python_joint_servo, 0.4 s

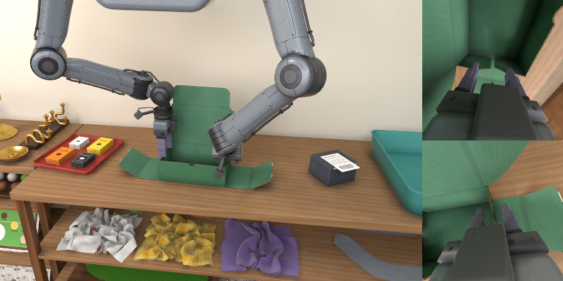R joints -29 25 -56 85 49 -8 29, 189 -172 922, 75 1 -67, 1 -100 0, 42. L joints -5 25 -60 99 -27 -73 -1, 166 58 946, 1 0 -100, -100 -1 -1, 61. Torso joints 757. Base. Camera -966 -308 1544, 89 16 -43, 18 -98 1
right.servo_j([-0.500, 0.433, -0.969, 1.477, 0.851, -0.143, 0.511])
right.gripper.move(0.042)
left.servo_j([-0.083, 0.429, -1.049, 1.726, -0.464, -1.274, -0.019])
left.gripper.move(0.061)
torso.move(0.757)
base.move(0.000, 0.000, 0.000)

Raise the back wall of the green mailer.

right.servo_j([-0.550, 0.524, -0.973, 1.678, 0.846, -0.315, 0.449])
left.servo_j([-0.082, 0.425, -1.045, 1.706, -0.467, -1.265, -0.023])
left.gripper.move(0.062)
torso.move(0.755)
